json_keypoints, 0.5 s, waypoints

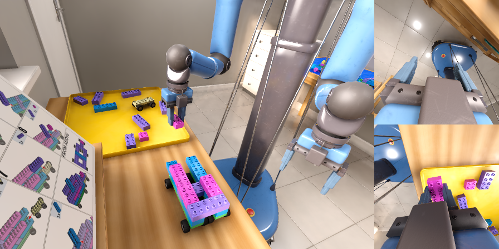R 369 -157 85, 0 -1 -100, 96 -28 0, 31. L 296 261 94, 0 0 -100, 0 -100 0, 94. Base. Camera 773 262 472, -61 -55 -57, -70 71 7
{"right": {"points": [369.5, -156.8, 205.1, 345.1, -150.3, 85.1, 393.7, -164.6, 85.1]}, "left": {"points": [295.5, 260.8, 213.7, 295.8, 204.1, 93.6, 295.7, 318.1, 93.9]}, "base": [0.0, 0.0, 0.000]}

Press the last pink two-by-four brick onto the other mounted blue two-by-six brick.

{"right": {"points": [442.6, 3.3, 221.9, 433.1, 7.3, 101.9, 452.1, -0.3, 101.9]}, "left": {"points": [295.4, 260.9, 213.7, 295.7, 204.1, 93.6, 295.6, 318.1, 93.8]}, "base": [0.1, 0.1, 0.000]}
